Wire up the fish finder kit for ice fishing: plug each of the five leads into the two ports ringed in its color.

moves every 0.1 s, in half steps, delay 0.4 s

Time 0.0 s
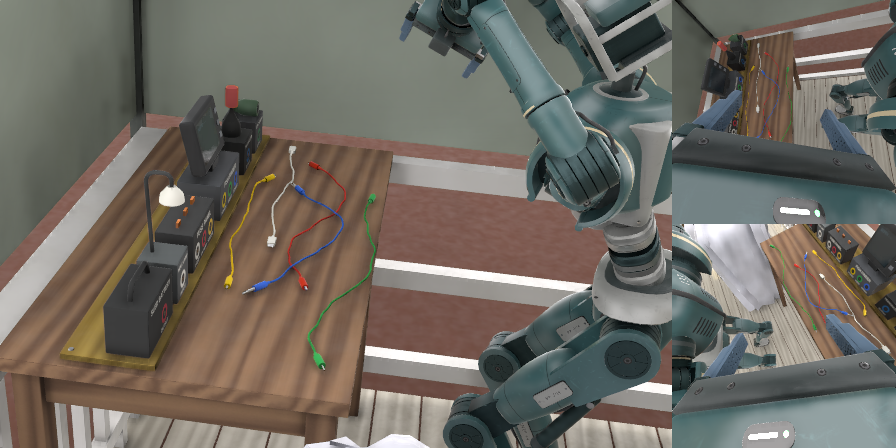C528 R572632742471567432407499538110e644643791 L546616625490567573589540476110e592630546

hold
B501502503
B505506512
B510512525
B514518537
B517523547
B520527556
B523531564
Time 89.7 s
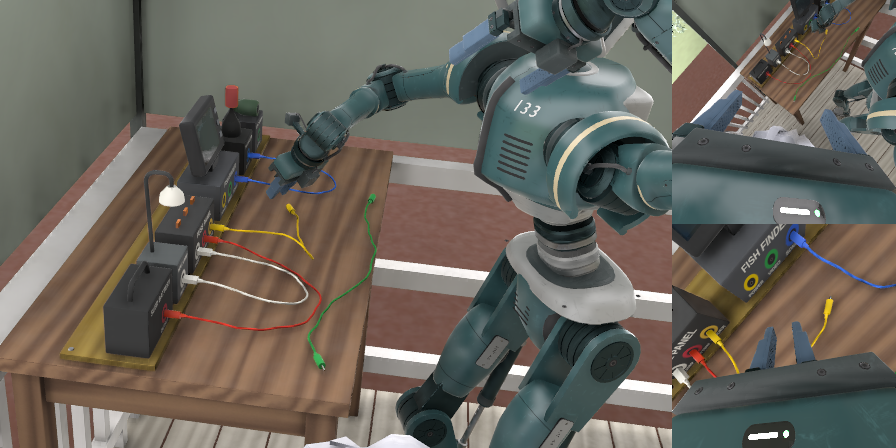C528 R483714685462582542575501566023e538668729 L551591527446567551584540537110e636605494

R513536516500512500500
R504524505
R500508500
R499500498500500500500
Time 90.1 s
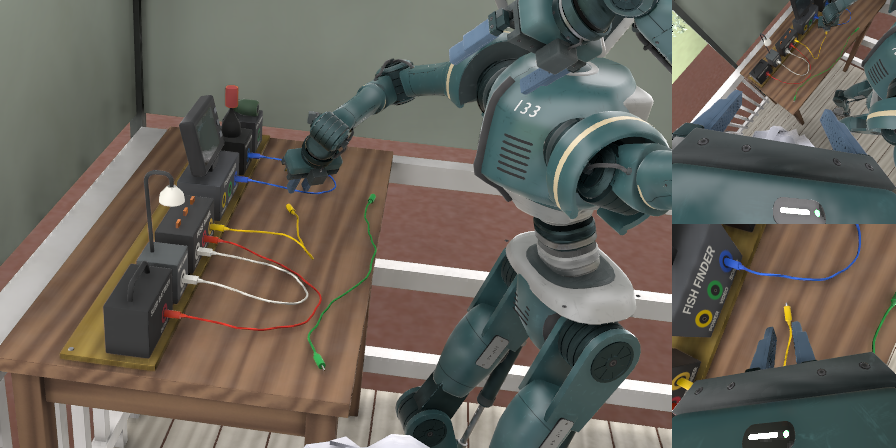C528 R492718696476582552591500541023e543666732 L551591527446567551584540537110e636605494

hold
R498500501
R493508511
R486516521
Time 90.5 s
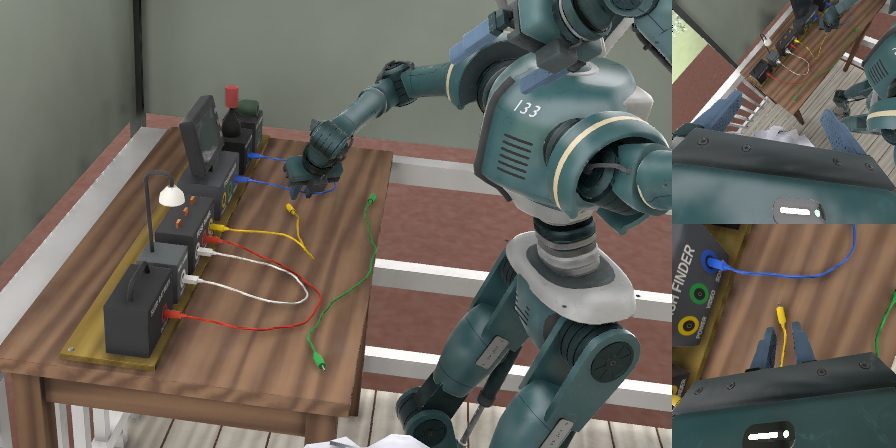C528 R493722697477582553592500540023e543667732 L551591527446567550584540537110e636605494

R480528529
R480538532
R486542524
R493538511500500500500
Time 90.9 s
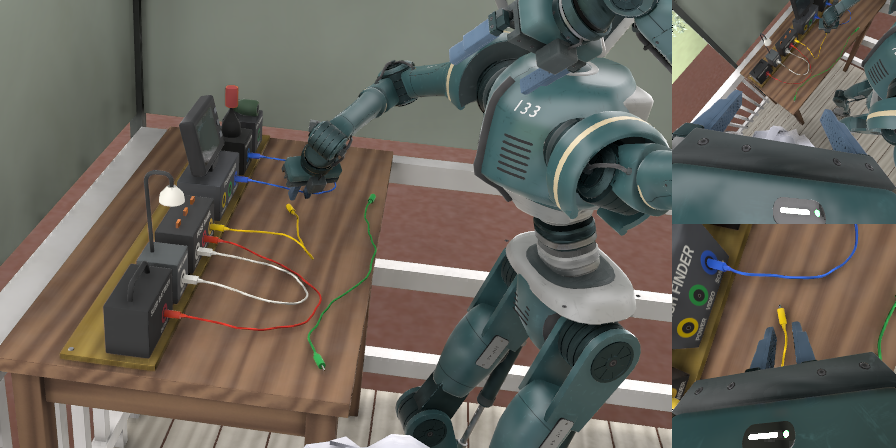C528 R491723699477582553592500540023e544667733 L551591527446567550584540537110e636605494

R497530503
R500522500
hold
hold
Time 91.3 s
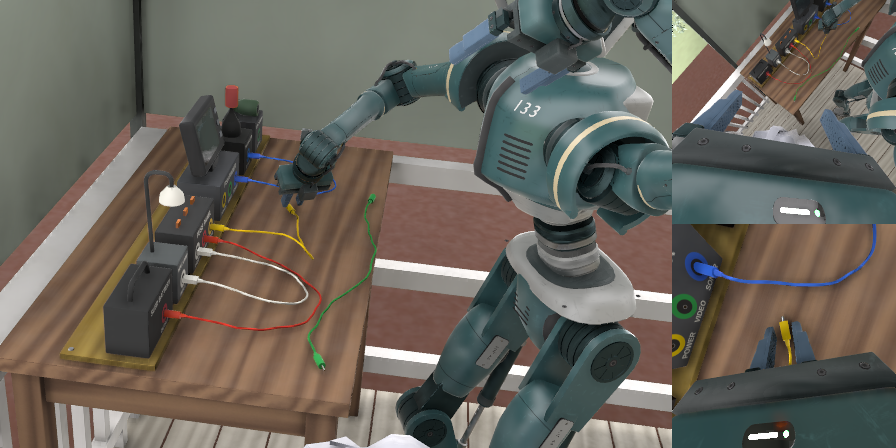C528 R488732704478582553592500539023e545668733 L551591527446567550584540537110e636605494

hold
R502502499499500498477
R502500499
hold
hold
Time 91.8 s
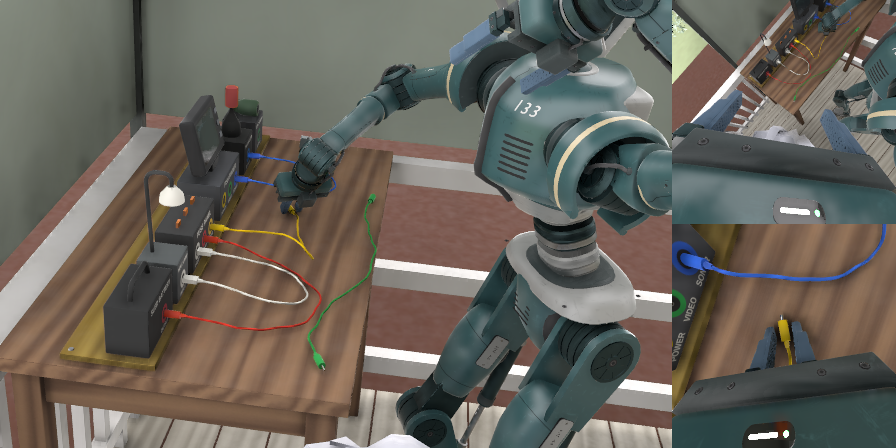C528 R488734704477582553592500539023e545669732 L551591527446567550584540537110e636605494

hold
hold
hold
hold
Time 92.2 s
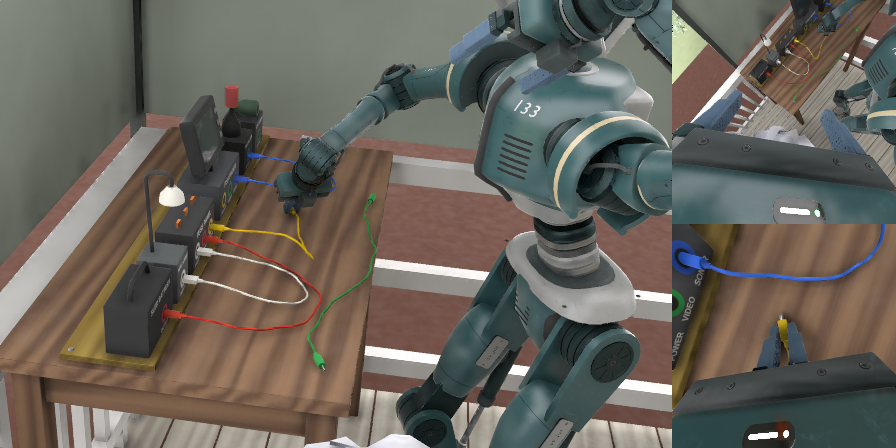C528 R488734704478582553592499539011e545669732 L551591527446567550584540537110e636605494

R500478500
R499454498500494500500
R488444492500478500500
R478446479500460500500
R471458474500448500500
R470474473500444500500
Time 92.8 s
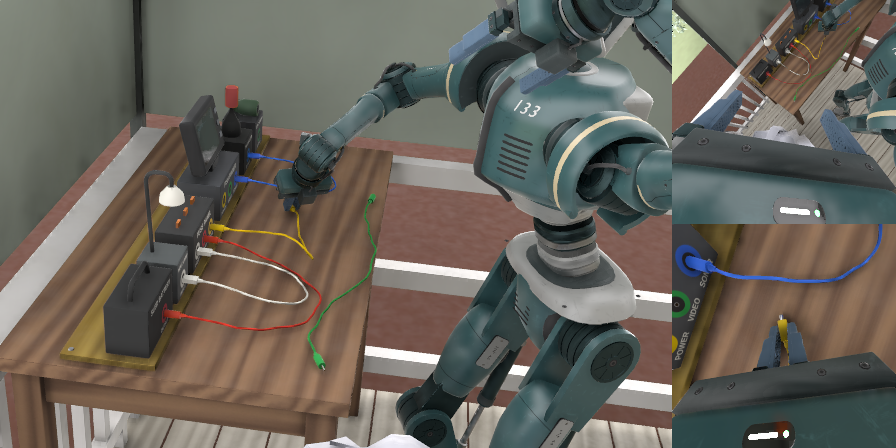C528 R488729704477582552591500541011e545666733 L551591527446567550584540537110e636605494

R470484470500444500500
R472486469500442500500
R470488470498442501500
R468492470498444501500
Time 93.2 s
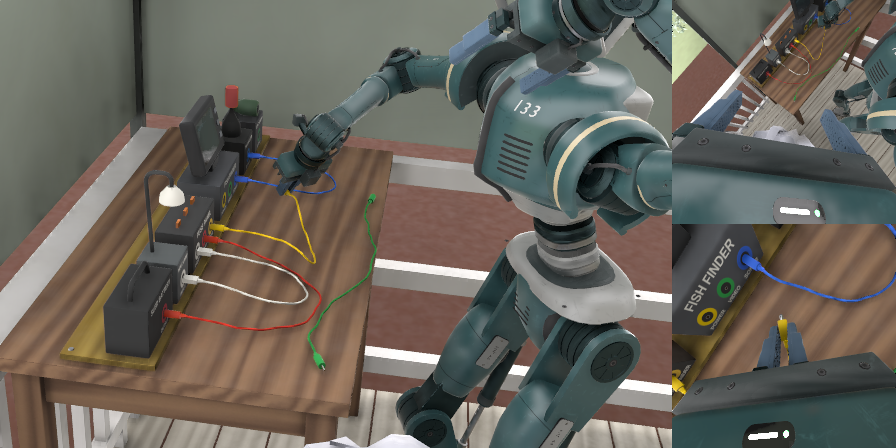C528 R482720699460582540571499571011e546659737 L551591527446567550584540537110e636605494

R457506473500446500500
R447520479500454500500
R450530489500472500500
R462532498
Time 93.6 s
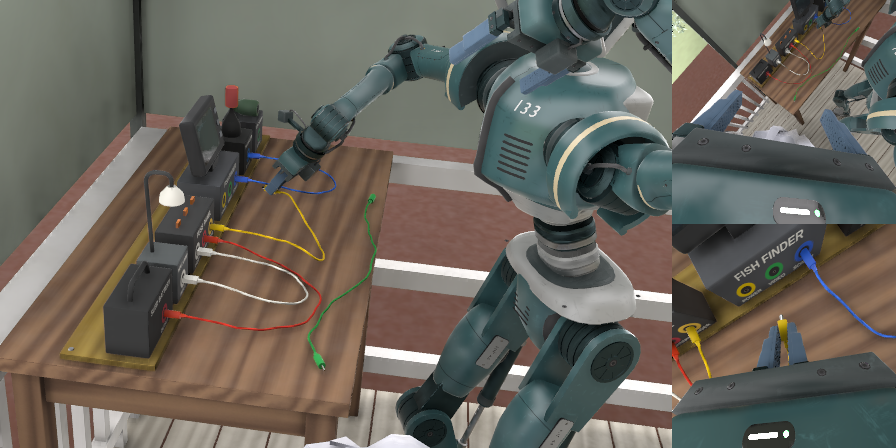C528 R476718692447582519534500594011e548653739 L551591527446567550584540537110e636605494

R480522501501498502500
hold
hold
hold
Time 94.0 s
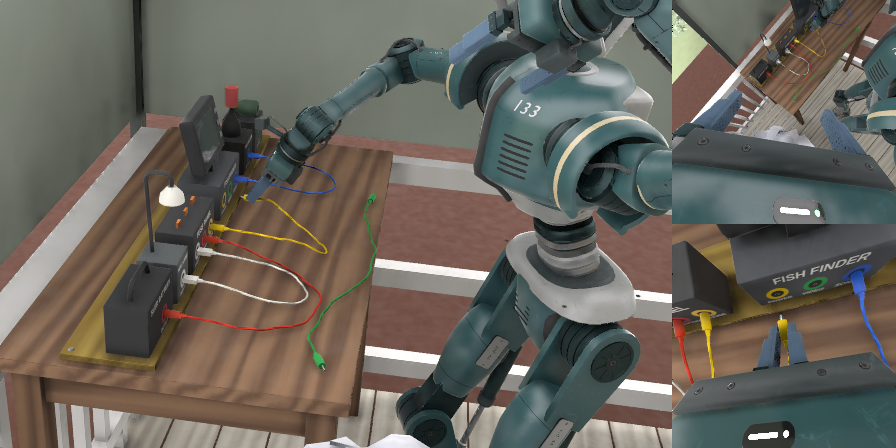C528 R465723689444583507512500599011e546658737 L551591527446567550584540537110e636605494

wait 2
R488500502
R477502503
R473502504497500500500
R474500503
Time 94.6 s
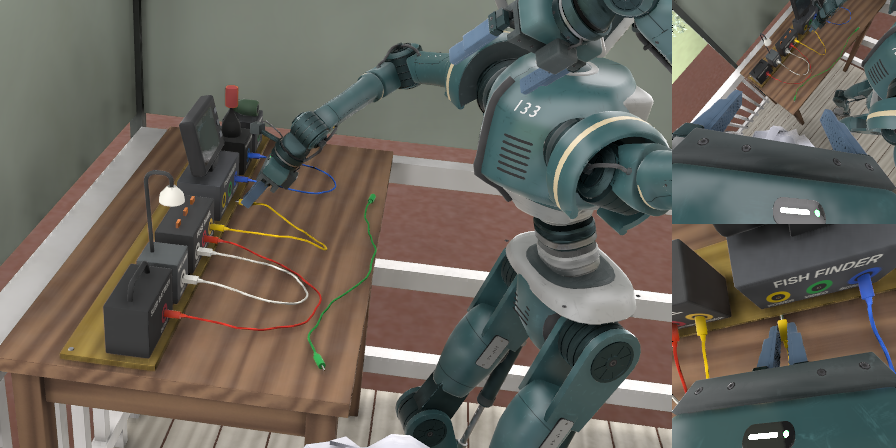C528 R465725689444582507512499599011e546658737 L551591527446567550584540537110e636605494

R476498502
R480500504
R486500501501500502500
hold
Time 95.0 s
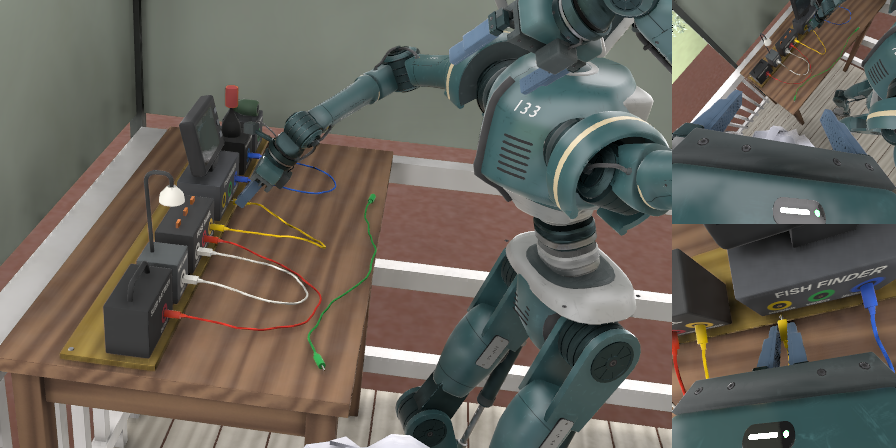C528 R460725690444582506512500599011e544661735 L551591527446567550584540537110e636605494

hold
hold
R488502502
R480502504
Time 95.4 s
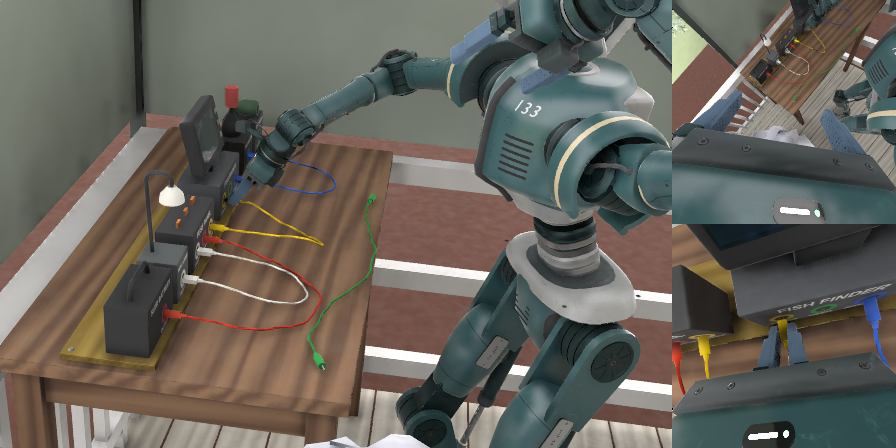C528 R457725690444582507512500599011e543662734 L551591527446567550584540537110e636605494

R474504503
R467506504
R465506505
R468506505
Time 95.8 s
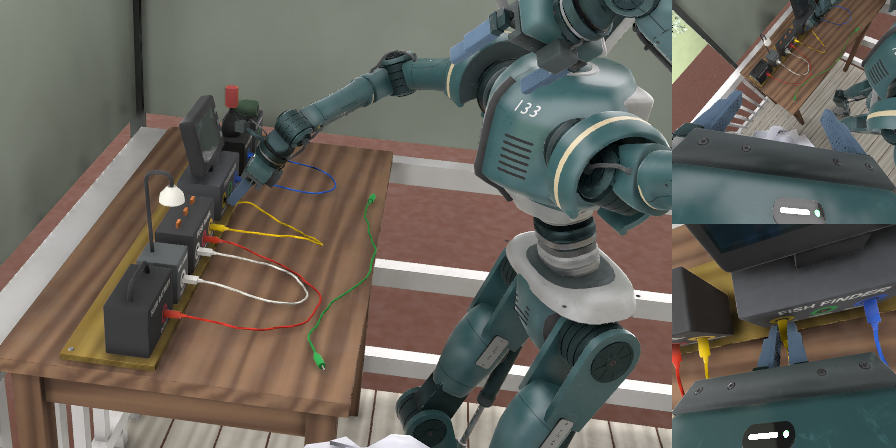C528 R456725691444583507512500599011e543662734 L551591527446567551584540537110e636605494

R481504502
R494500502
R496500501
hold
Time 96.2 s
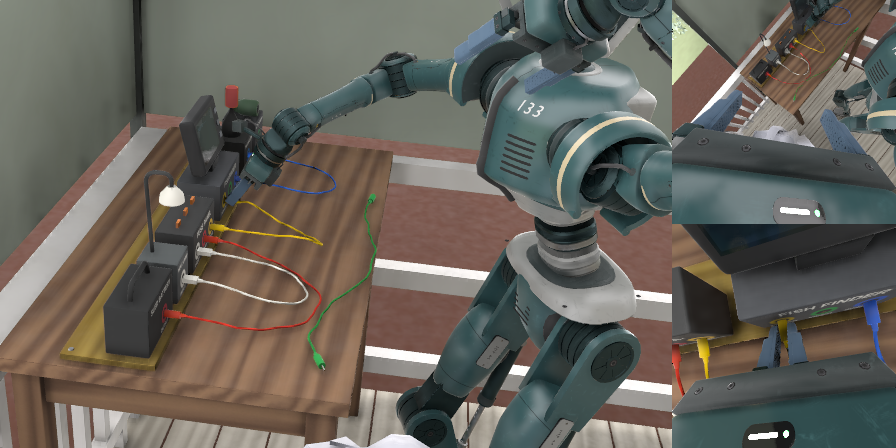C528 R456725691446584507512500599011e542663733 L552591527446567551584540537110e636605494

R494500499
hold
R494500499500500503513
R497500500
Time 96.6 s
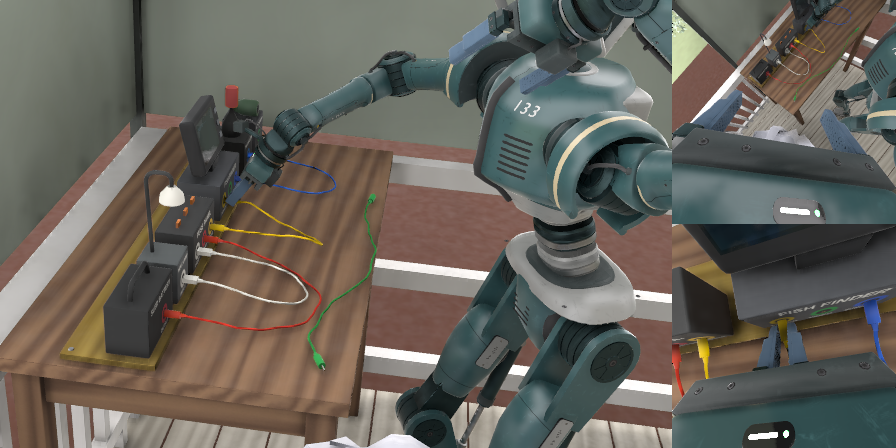C528 R456725691444583507512500599011e543662734 L551591527446567550584540537110e636605494

R500500500
hold
hold
hold
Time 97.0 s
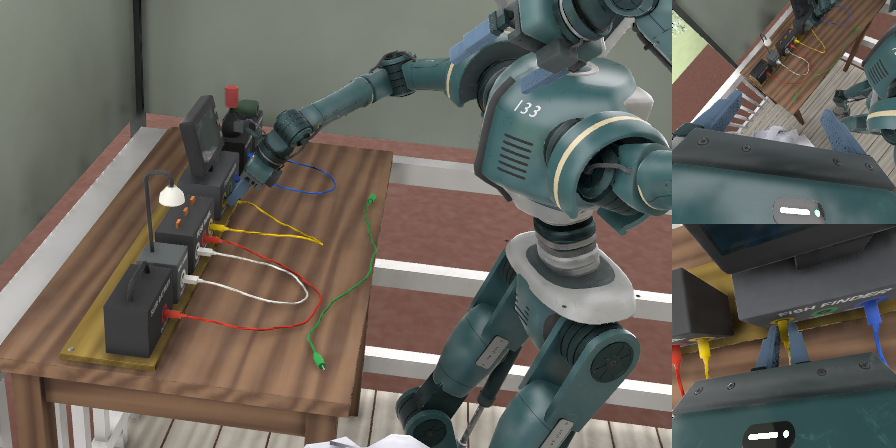C528 R456725690444582507512500599023e543662734 L551591527446567550584540537110e636605494

hold
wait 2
R513484500500500500497
R530466499500502500500
R553454505499516498500
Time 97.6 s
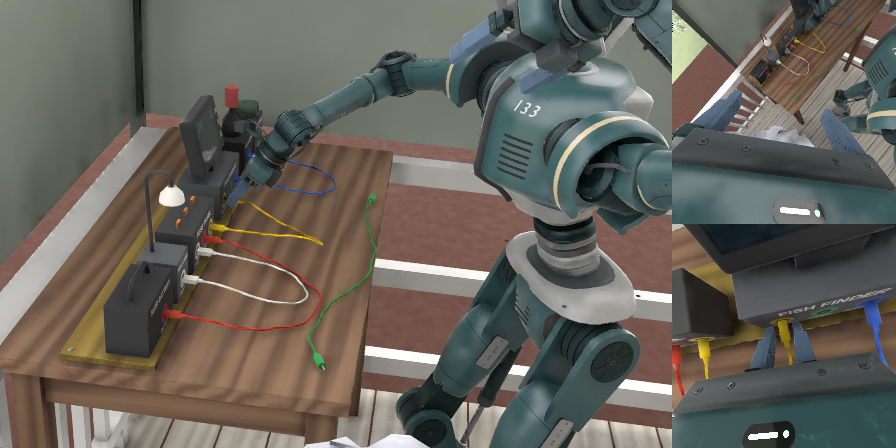C528 R456725691443582507512500599024e543662734 L551591527446567550584540537110e636605494

R575456513499532498500
R583472523500546500500
R581488530500554500500
R579498531502556499500
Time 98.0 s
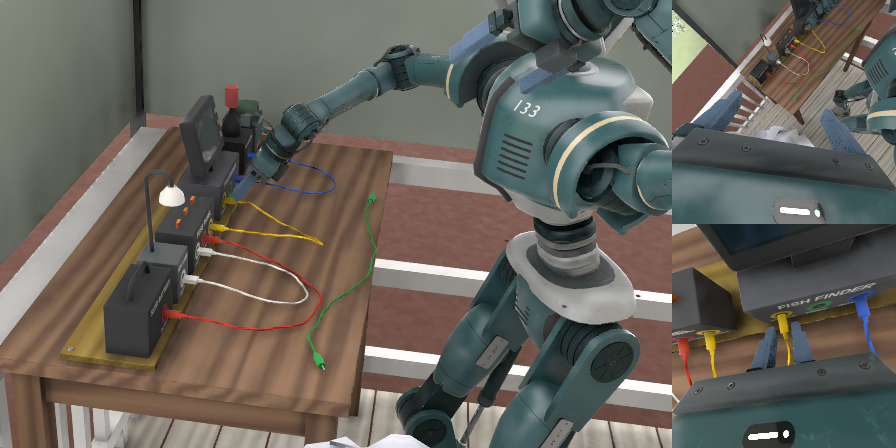C528 R463718691444582509517501599021e546657737 L551591527446567550584540537110e636605494

R579502531500558497500
R579502531499558498500
R579502531500558500500
R581502530502558499500
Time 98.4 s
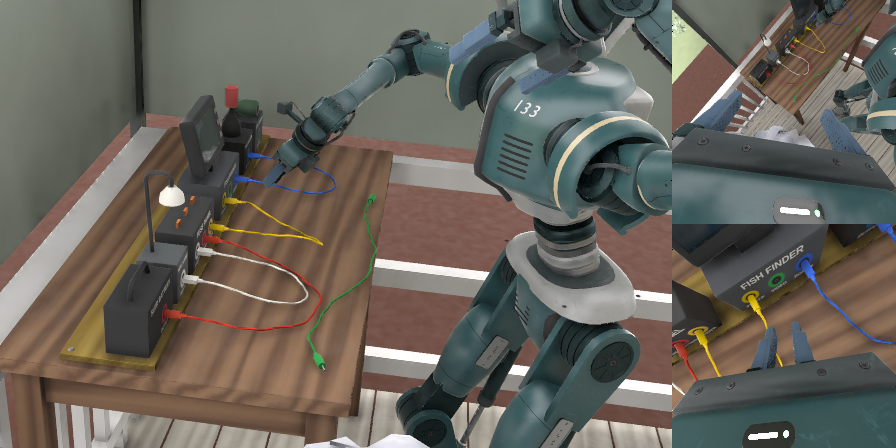C528 R481714696451582529552500586021e550651740 L551591527446567550584540537110e636605494

R584502530500558497500
R582504528500558497500
R582504528500558500500
R582504528500558500500
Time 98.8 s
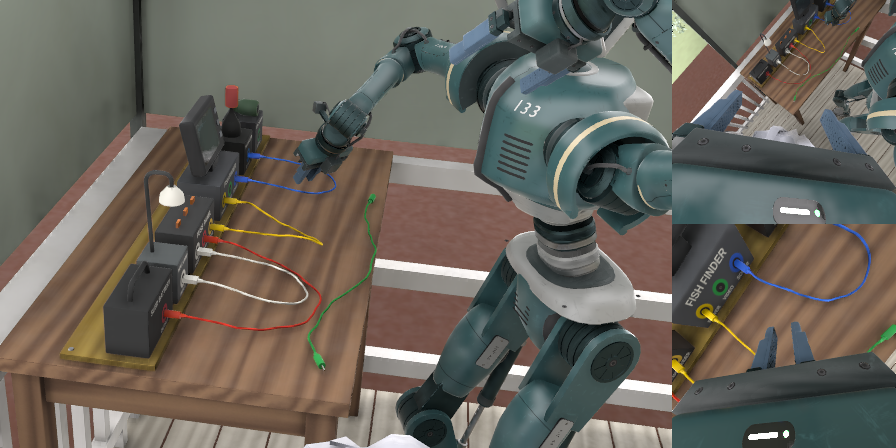C528 R498714703468582547583501556021e551650741 L551591527446567550584540537110e636605494

R581506527500558497500
R579510524500556497500
R572518522500550500500
R548530515500534500500
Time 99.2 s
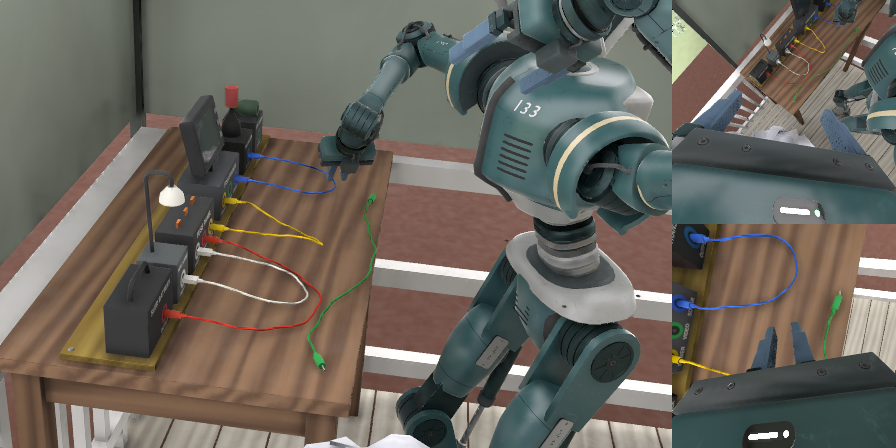C528 R516714709490582556599501516021e553646742 L551591527446567550584540537110e636605494

R525536508499518498500
R510526502
hold
hold
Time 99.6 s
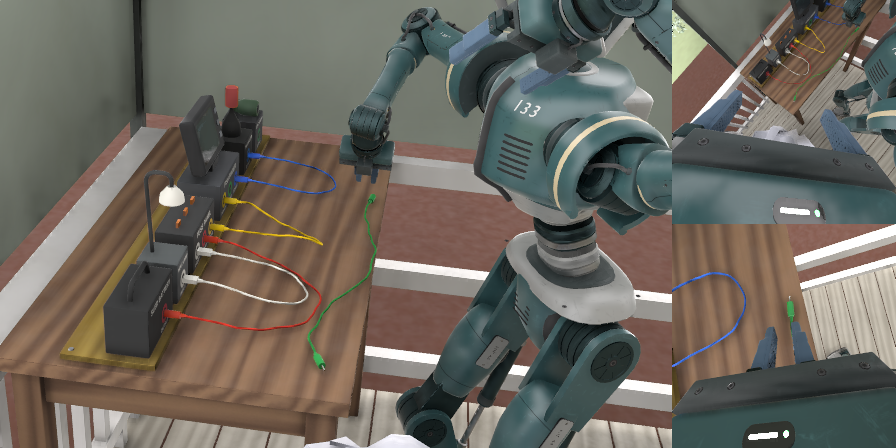C528 R531718713511582556598500481021e555640743 L551591527446567550584540537110e636605494

hold
R500506513500500500503
R503514529500502500500
R507526541500504500500
R507536543
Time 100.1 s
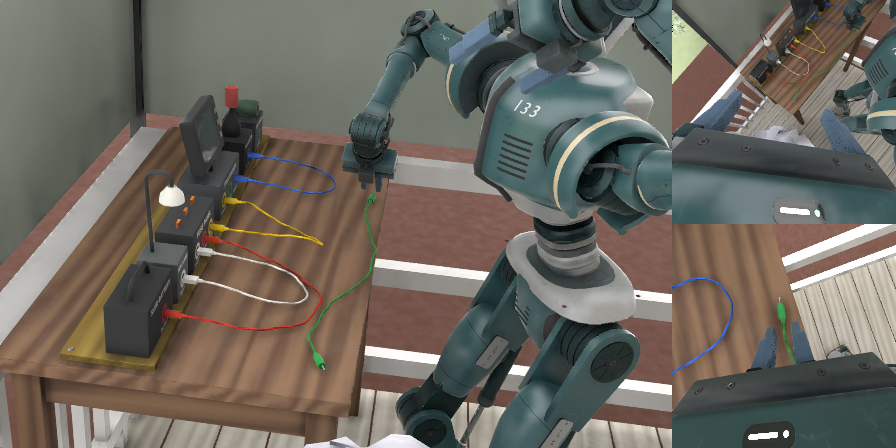C528 R532722714513582556598500478021e554641743 L551591527446567550584540537110e636605494

R504540533500502500500
R501538517
R499530506
R500522500
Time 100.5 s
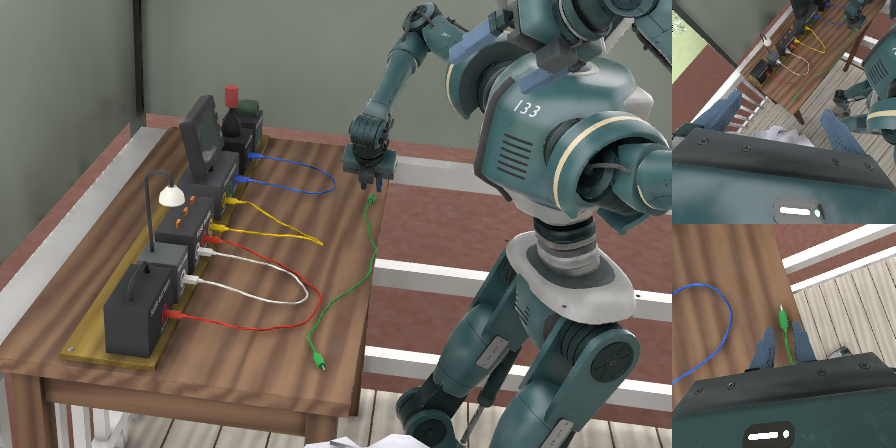C528 R533726720514582555597500476024e556637743 L551591527446567550584540537110e636605494

R500512500
hold
hold
hold
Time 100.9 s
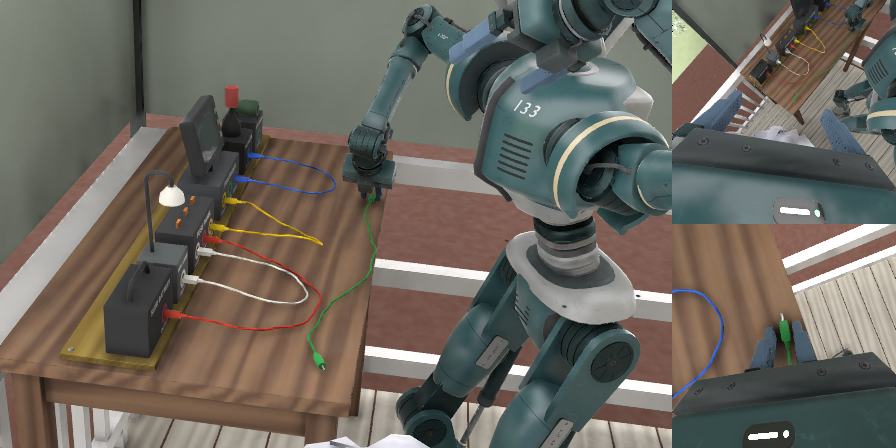C528 R533733724514582555597499475024e555641743 L551591527446567550584540537110e636605494

R500502500500500500476
R500500500
R500500500
hold
hold
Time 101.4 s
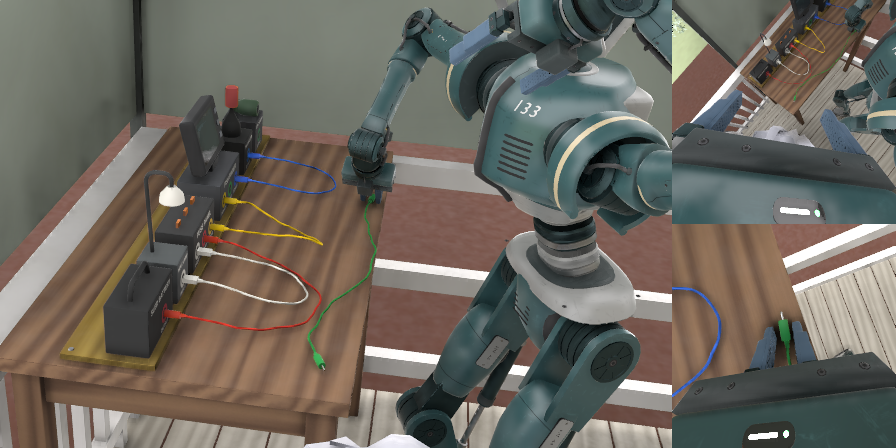C528 R533734724515582556597499476024e555641743 L551591527446567551584540537110e636605494

hold
hold
R500480500
R498458504500498500500
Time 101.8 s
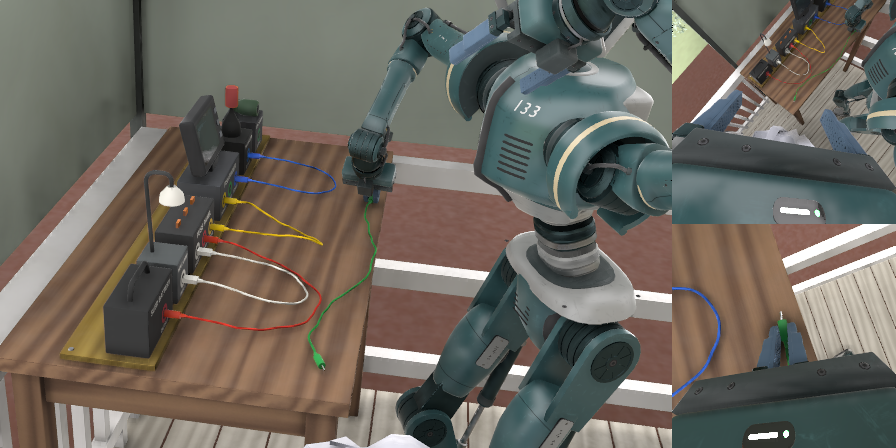C528 R534734724515582556597499476011e555641743 L551591527446567550584540537110e636605494

R485438520500484500500e517432502
R469430538500470500500e527414499
R456442554500458500500e531410493
R450460562500450500500
R447474564501446502500
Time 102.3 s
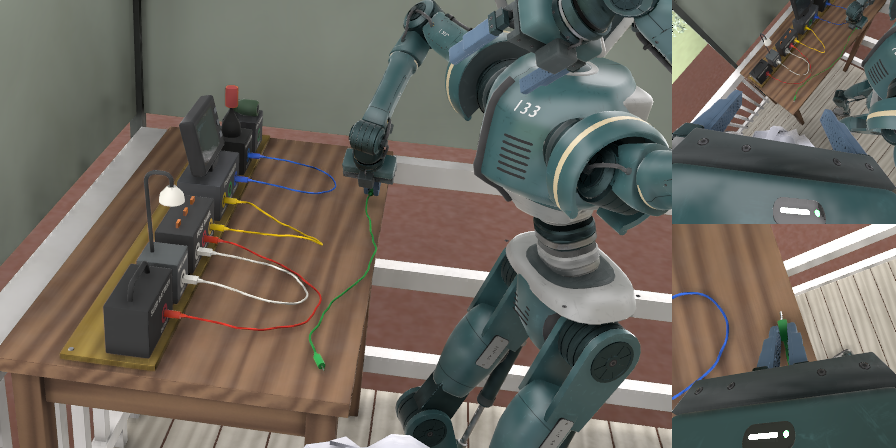C528 R532726726511582556598500481011e557632743 L551591527446567550584540537110e636605494

R447482564501446502500
R445490565500446500500
R444494564498446501500
R445496563498446501500
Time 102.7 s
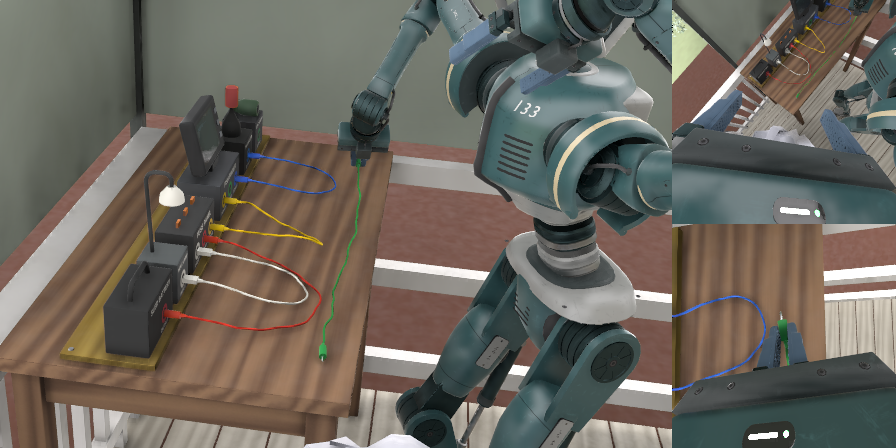C528 R521716739491582557599500516011e563614741 L551591527446567550584540537110e636605494

R447498561501448502500
R448502560501448502500
R448502560500446500500
R448502560500446500500e496520508
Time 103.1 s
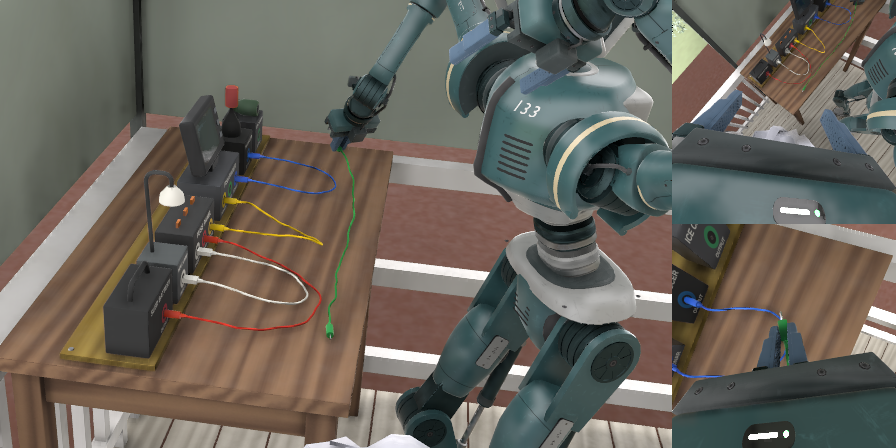C528 R509714753469582548584500555011e566606738 L551591527446567550584540537110e636605494

R449502557500446500500e488528510
R446504557498446501500e461528503
R444508558501448502500e436536498
R437520549501456502500e436556501
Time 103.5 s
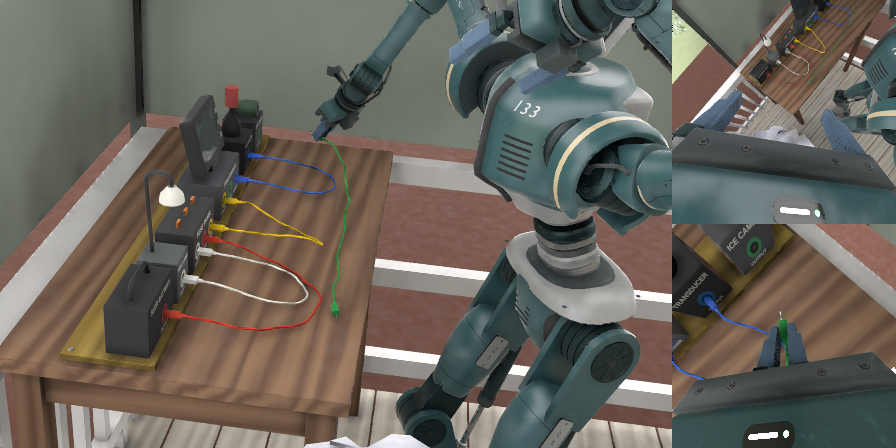C528 R498715767453582532555499583011e565607739 L551591527446567551584540537110e636605494

R433532539501468502500e445578506
R446538526500482500500e464576506
R460534512e477558503
R475520505e484534500
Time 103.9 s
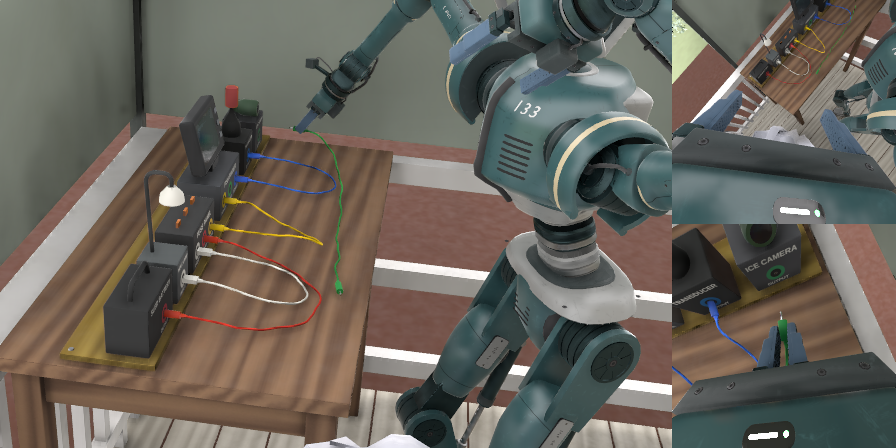C528 R485717779444582511520500598011e554616739 L551591527446567551584540537110e636605494

R491508502e492514499
hold
hold
R489500499
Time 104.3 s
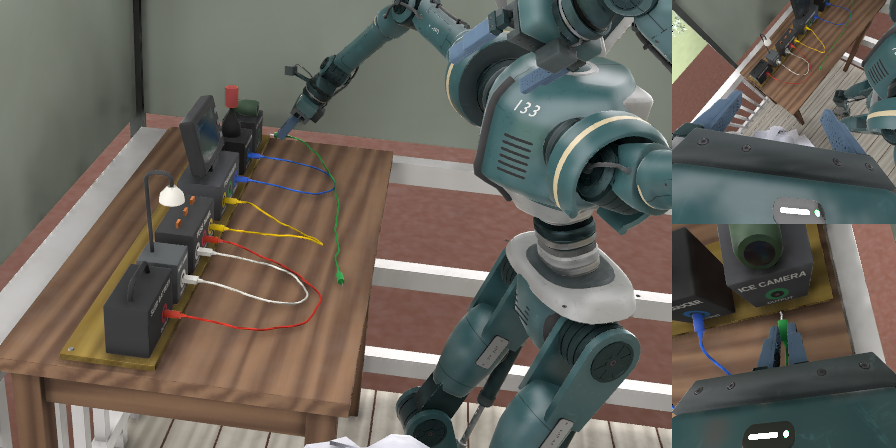C528 R477724783444582507512500599011e548629740 L551591527446567550584540537110e636605494

R477500501
R476502502500498500500
R477500503e481514492
R477500503e476512489
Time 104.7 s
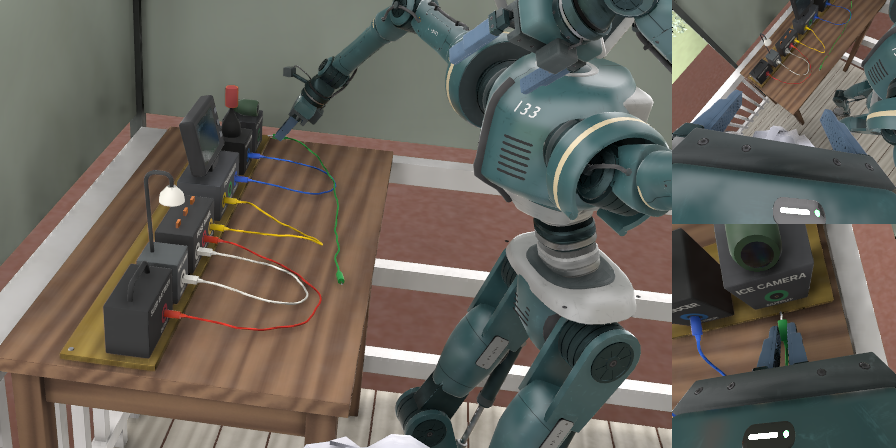C528 R475724783443582507512500599011e547629739 L551591527446567550584540537110e636605495

R478500502e480512491
R487500500e491506495
Re495500497
hold
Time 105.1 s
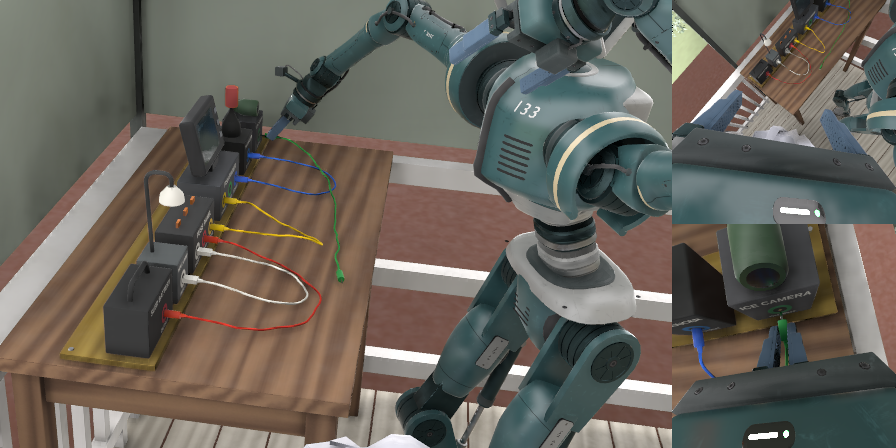C528 R470725783443582506511500599011e543633738 L551591527446567550584540537110e636605495

hold
R486500501
R476502499
R479504496e495512497
